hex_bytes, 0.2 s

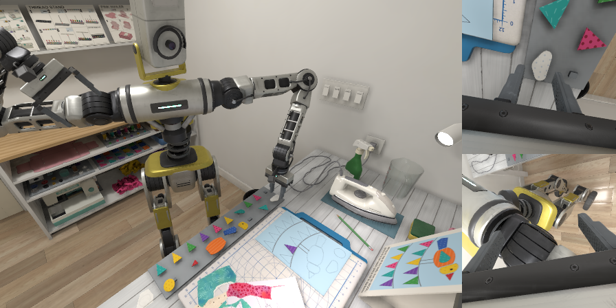R -431 225 605, 50 83 24, -54 52 -67, 110. L 189 676 725, -1 100 0, -69 0 72, 42. Base. Camera 1489, -1 54 84, 100 2 0

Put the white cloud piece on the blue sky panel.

8008008008008008000008138038678107EB81D9DD800800800
